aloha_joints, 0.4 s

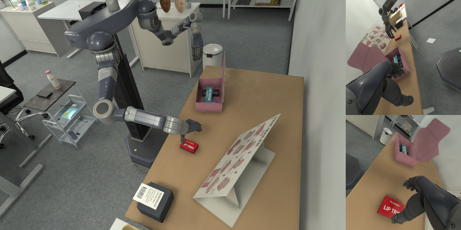R joints 57 69 -87 61 107 -74 -81, 522 -292 862, 0 1 -100, 20 98 0, 90, tips 15 -6 124, 21 99 125, 4 99 125, -13 99 121, -27 97 106. L joints 89 45 -66 111 85 -104 -56, 342 289 953, 0 0 -100, -34 94 0, 68, tips 15 -5 125, 20 -88 125, 4 -88 125, -12 -88 121, -27 -90 109. Torso joints 590. Base. Camera 819 -859 1694, -38 58 -72, 90 42 -13
[1.548, 0.782, -1.145, 1.937, 1.477, -1.816, -0.970, 0.70, 0.015, -0.005, 0.125, 0.020, -0.088, 0.125, 0.004, -0.088, 0.125, -0.012, -0.088, 0.121, -0.027, -0.090, 0.109, 0.989, 1.198, -1.510, 1.072, 1.860, -1.294, -1.406, 0.93, 0.015, -0.006, 0.124, 0.021, 0.099, 0.125, 0.004, 0.099, 0.125, -0.013, 0.099, 0.121, -0.027, 0.097, 0.106, 0.590, 0.000, 0.000, 0.000]

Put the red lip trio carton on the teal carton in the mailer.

[1.549, 0.782, -1.145, 1.938, 1.478, -1.816, -0.970, 0.71, 0.015, -0.005, 0.125, 0.020, -0.088, 0.125, 0.004, -0.088, 0.125, -0.012, -0.088, 0.121, -0.027, -0.091, 0.109, 0.966, 1.210, -1.501, 0.977, 1.881, -1.357, -1.526, 0.93, 0.015, -0.005, 0.124, 0.021, 0.099, 0.125, 0.004, 0.099, 0.125, -0.013, 0.099, 0.121, -0.028, 0.100, 0.104, 0.590, 0.000, 0.000, 0.000]
